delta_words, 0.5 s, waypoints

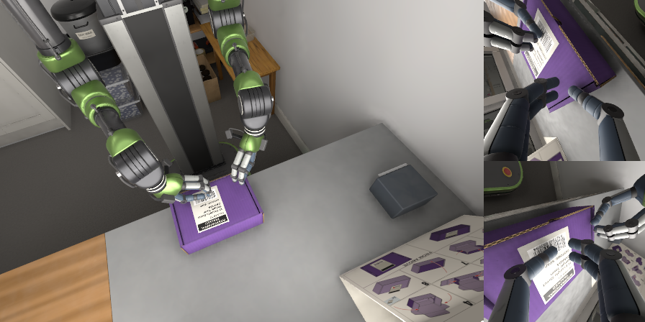R -165 647 330, 67 72 18, 69 -69 20, 16, tips 0 -19 147, 12 14 147, -12 14 146. L -56 650 378, -34 71 -62, 34 71 62, 13, tips 0 14 144, 12 -16 147, -12 -16 146. Base. Camera 753, -7 83 56, 100 8 0

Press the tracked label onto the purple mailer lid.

R left 12 down 4 near 45 tipaway 1 open 9t500491502i500501500m500500500 L down 4 tipaway 0 open 14t500514504i500499500m500500500 B500500500
